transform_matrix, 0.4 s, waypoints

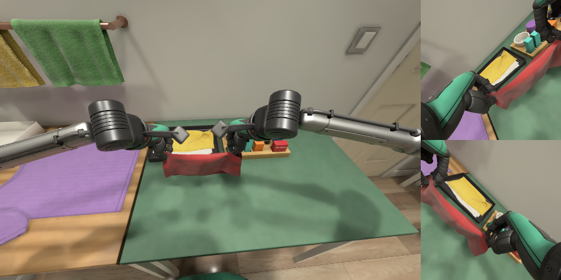R 446 -111 938, -1 1 -100, 98 18 -1, 0, tips 16 43 122, 23 57 125, 5 54 123, -10 43 56, -22 42 51. L 448 96 932, 0 0 -100, -99 17 0, 0, tips 16 -44 122, 24 -57 125, 6 -54 124, -10 -43 56, -22 -42 51. Base. Head -5 36. Camera 150 -8 1280, 71 -7 -70, -9 -100 1
right matrix: -0.182 0.983 -0.009 0.446 0.983 0.182 0.007 -0.111 0.008 -0.007 -1.000 0.938; gripper: 0.000; thumb: 0.016 0.043 0.122; index: 0.023 0.057 0.125; middle: 0.005 0.054 0.123; ring: -0.010 0.043 0.056; little: -0.022 0.042 0.051
left matrix: -0.172 -0.985 0.000 0.448 -0.985 0.172 0.005 0.096 -0.005 0.001 -1.000 0.932; gripper: 0.000; thumb: 0.016 -0.044 0.122; index: 0.024 -0.057 0.125; middle: 0.006 -0.054 0.124; ring: -0.010 -0.043 0.056; little: -0.022 -0.042 0.051
base: 0.000 0.000 0.000
head: -0.087 0.630

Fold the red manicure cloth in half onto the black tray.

right matrix: -0.182 0.983 0.000 0.469 0.983 0.182 0.006 -0.070 0.006 0.001 -1.000 0.941; thumb: 0.019 0.065 0.111; index: 0.021 0.045 0.120; middle: 0.005 0.046 0.119; ring: -0.010 0.044 0.056; little: -0.021 0.041 0.052
left matrix: -0.171 -0.985 -0.001 0.472 -0.985 0.171 0.006 0.138 -0.005 0.001 -1.000 0.935; thumb: 0.019 -0.065 0.111; index: 0.021 -0.043 0.120; middle: 0.005 -0.044 0.119; little: -0.021 -0.042 0.051
head: -0.087 0.628
